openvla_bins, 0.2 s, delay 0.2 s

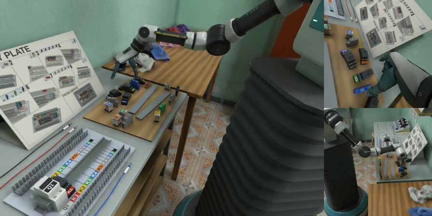R -181 -154 989, -11 81 57, -93 12 -36, 71, tips 15 -12 123, 15 105 124, 7 43 74, -10 40 66, -21 39 60. Base. Camera 1322, 11 -81 -57

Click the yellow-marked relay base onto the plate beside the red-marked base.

128 128 128 128 128 128 188 128 128 128 128 128 128 128 128 128 128 128 128 128 128 128 126 126 124
